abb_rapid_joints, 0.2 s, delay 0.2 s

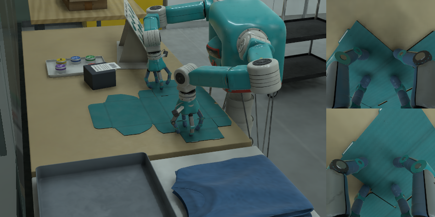R joints 84 21 -74 93 91 -91 -13, 368 1 819, -17 -3 -99, -19 98 0, 58, tips 0 -36 123, 35 0 123, 0 35 123, -38 0 124. L joints 23 96 -32 133 -92 78 57, 290 401 814, -7 -1 -100, 98 18 -7, 57, tips 0 36 123, 34 0 122, 0 -34 123, -34 0 122. Torso joints 356. Base. Camera 511 1844 1629, -8 -89 -45, -100 8 2
T_ROB_R: MoveAbsJ [83.6,21.2,-74.0,93.3,90.9,-90.5,-13.1], vmax, fine, tool0;
T_ROB_R: g_MoveTo 58.0;
T_ROB_R: Set_thumb [0.0,-35.9,123.1];
T_ROB_R: Set_index [35.4,0.0,123.1];
T_ROB_R: Set_middle [0.0,35.4,123.1];
T_ROB_R: Set_ring [-37.9,0.0,123.6];
T_ROB_L: MoveAbsJ [22.6,95.5,-31.7,132.9,-91.5,78.2,57.1], vmax, fine, tool0;
T_ROB_L: g_MoveTo 57.2;
T_ROB_L: Set_thumb [0.0,36.3,123.1];
T_ROB_L: Set_index [33.6,0.0,122.1];
T_ROB_L: Set_middle [0.0,-34.3,123.0];
T_ROB_L: Set_ring [-33.5,0.0,121.9];
Set_torso [355.6];
Set_base [0.0,0.0,0.0];

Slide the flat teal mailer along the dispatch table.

T_ROB_R: MoveAbsJ [82.8,21.5,-74.1,94.3,91.6,-90.7,-11.7], vmax, fine, tool0;
T_ROB_R: g_MoveTo 58.3;
T_ROB_R: Set_thumb [0.0,-35.8,123.0];
T_ROB_R: Set_index [35.8,0.0,123.2];
T_ROB_R: Set_middle [0.0,35.8,123.2];
T_ROB_R: Set_ring [-33.1,0.0,123.5];
T_ROB_L: MoveAbsJ [22.5,94.6,-32.4,132.4,-91.7,78.6,57.0], vmax, fine, tool0;
T_ROB_L: g_MoveTo 56.7;
T_ROB_L: Set_thumb [0.0,36.1,123.6];
T_ROB_L: Set_index [35.0,0.0,123.1];
T_ROB_L: Set_ring [-35.9,0.0,122.9];
